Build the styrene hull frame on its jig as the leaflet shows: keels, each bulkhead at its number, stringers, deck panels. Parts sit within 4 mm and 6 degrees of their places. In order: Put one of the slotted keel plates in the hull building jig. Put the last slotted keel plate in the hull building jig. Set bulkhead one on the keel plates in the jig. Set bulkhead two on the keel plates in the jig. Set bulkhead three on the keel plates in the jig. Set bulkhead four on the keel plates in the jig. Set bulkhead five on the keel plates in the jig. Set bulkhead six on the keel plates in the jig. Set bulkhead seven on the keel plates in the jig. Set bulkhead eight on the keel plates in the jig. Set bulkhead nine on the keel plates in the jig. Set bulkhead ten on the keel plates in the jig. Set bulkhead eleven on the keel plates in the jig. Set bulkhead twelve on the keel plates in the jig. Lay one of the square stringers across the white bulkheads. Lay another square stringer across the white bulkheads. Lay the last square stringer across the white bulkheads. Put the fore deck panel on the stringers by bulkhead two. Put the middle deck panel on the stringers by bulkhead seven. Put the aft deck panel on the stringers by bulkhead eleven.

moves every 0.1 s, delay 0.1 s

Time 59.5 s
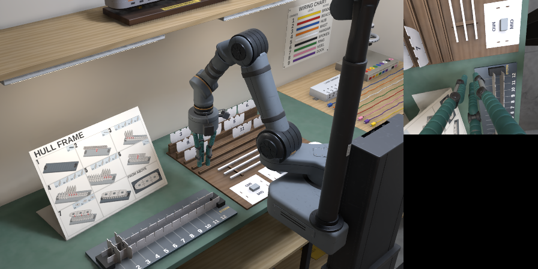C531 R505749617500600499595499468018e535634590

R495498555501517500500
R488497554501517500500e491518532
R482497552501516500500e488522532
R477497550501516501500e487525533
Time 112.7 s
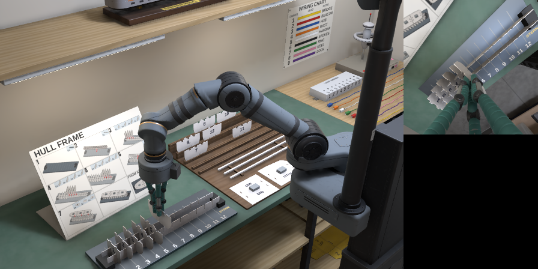C531 R470752549502600501575498566005e522653555

R500505501
R500507501500500499500
R499507501
R499507500
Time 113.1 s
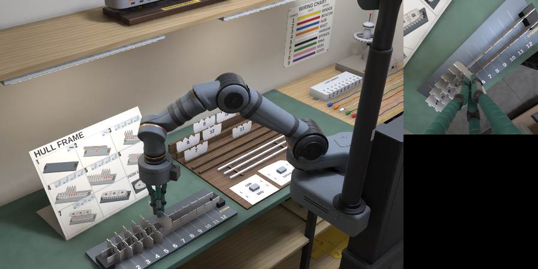C531 R470754550503600501575497566005e521655556

R500508500
R500509500
R500510500
R500511500
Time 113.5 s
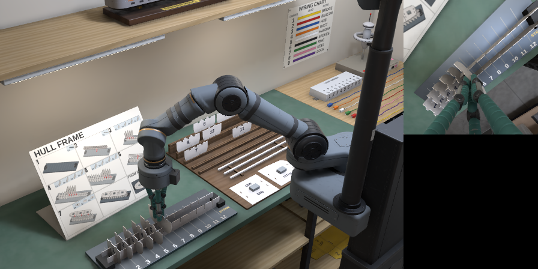C531 R470758550503600501575497566005e520656555

R500510500
R500510500
R500509500
R500507500
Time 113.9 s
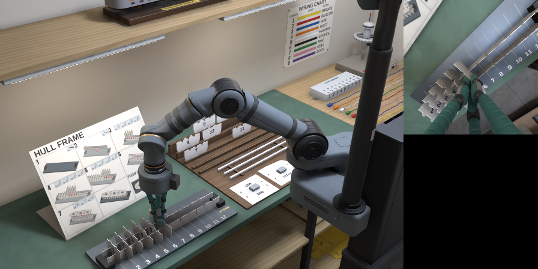C531 R470763550503600501575497566005e519658555

R500504500
R500502500
hold
hold
R500501500500500500512
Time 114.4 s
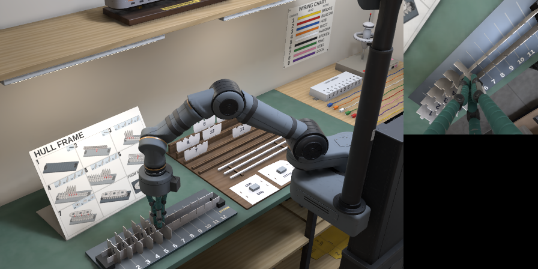C531 R470764550502600501575497566005e518659555

hold
hold
hold
hold
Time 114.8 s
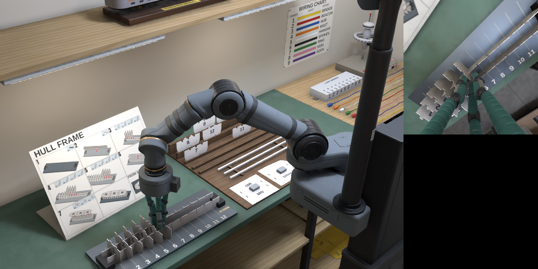C531 R470764550502600501575497566018e518659555

hold
R500495500
R500486500
R500481501
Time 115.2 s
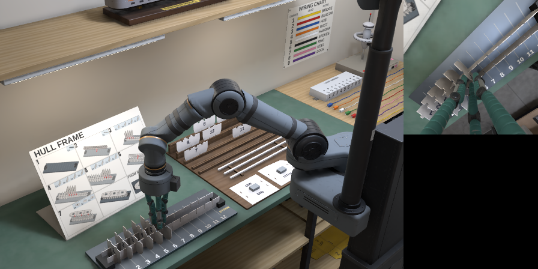C531 R470761550502600501575497566018e519657555

R501481502
R506485508
R514490519500502500500
R521494529500507500500
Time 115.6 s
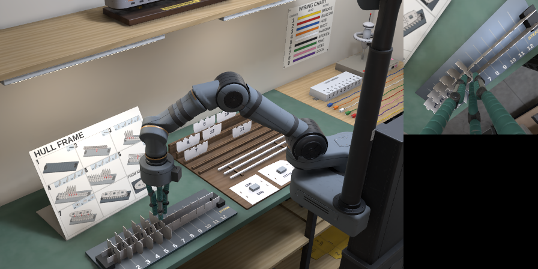C531 R474754555502600501577498564018e523651558

R525497535500513500500
R525499537500517500500
R525500536500519499500
R524500535500519499500e513489517
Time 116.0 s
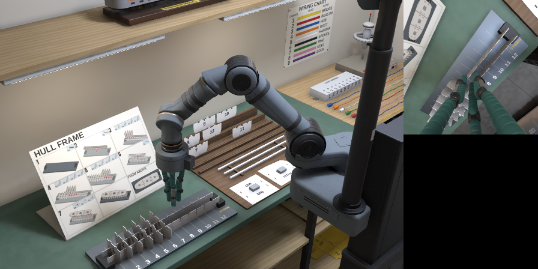C531 R483754569502600501589498545018e529644567

R524500535500519500500e514490516
R524500534500518500500
R524500535500518500500
R523500536500518499500
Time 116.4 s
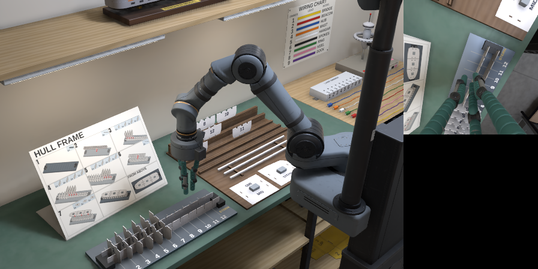C531 R494754584501600500598499519018e536639575

R522500536500519499500
R520500537501519500500
R518500538501518500500
R516500539500518500500
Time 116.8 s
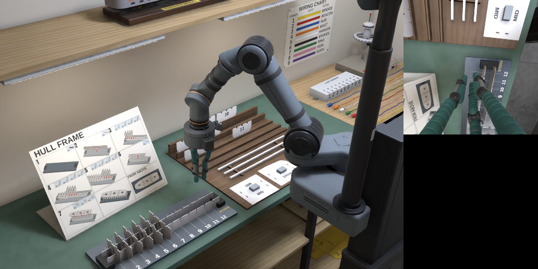C531 R503754602501600499599499487018e540637585

R512500540500519500500
R509500541500518500500
R506499542500518499500
R501499542501519500500
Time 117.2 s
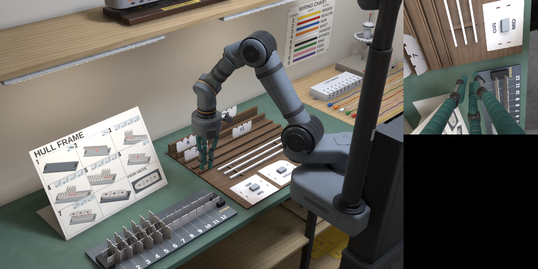C531 R507753621501600499592499460018e542638596

R496500542501519500500
R493500541501518500500
R489500541500518500500
R488500540500517501500
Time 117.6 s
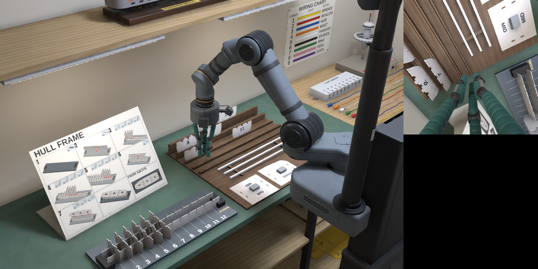C531 R504753636501600499579499439018e540643608

R487501540501516501500
R488501536501512501500
R490503531501507501500
R492505524501503500500
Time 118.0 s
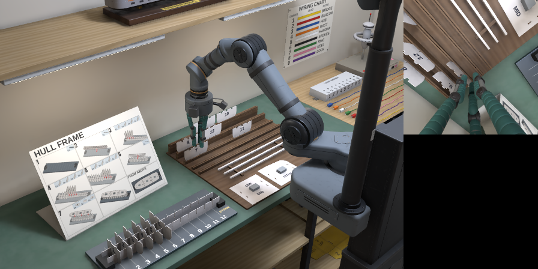C531 R499754652500600500567500425018e537650618

R495507517
R497506509500500501500
R498502504
R499500501
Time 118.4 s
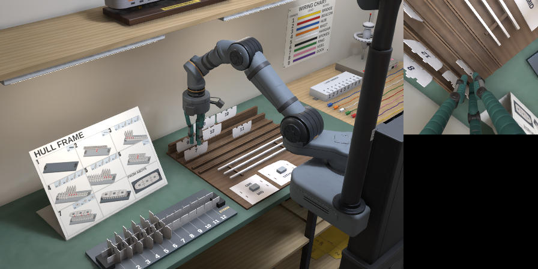C531 R497756657500600500566500425018e536653622

hold
hold
R500505500500500500507e498504497
R500510500
R499514500
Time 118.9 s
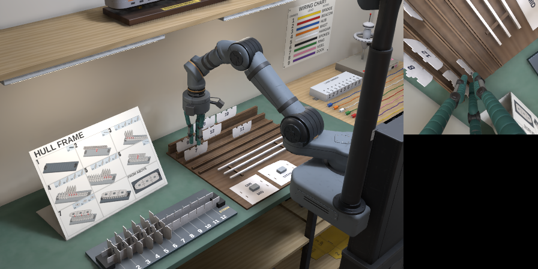C531 R497759657500600500566500425023e535655622

R500516501
R500513501
R500509500
R500504500
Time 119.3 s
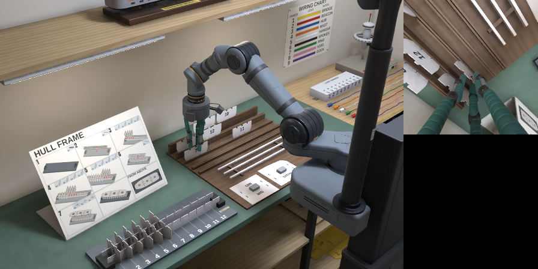C531 R497764657500600500566500425025e533658623

hold
hold
hold
hold
R500500500500500500475
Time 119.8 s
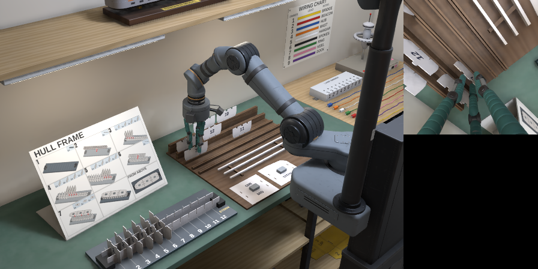C531 R497764657500600500566500425025e533658623

hold
hold
hold
hold
